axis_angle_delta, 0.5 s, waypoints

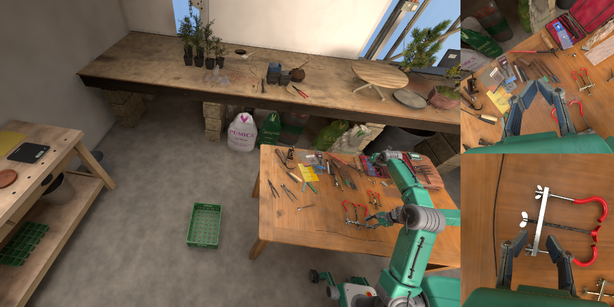R 432 154 896, 5 37 -93, 99 -14 0, 35. L 719 212 1169, 54 -20 -82, -35 -94 0, 3. Base. Camera -115 1046 2086, 63 4 -78, 13 -99 6

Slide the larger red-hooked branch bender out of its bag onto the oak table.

right position: 0.1 0.0 -4.4; rotation: 0.47 0.09 0.88 1.1
left position: 0.0 0.0 0.0; gripper: 0.1
base: 0.0 0.0 0.0
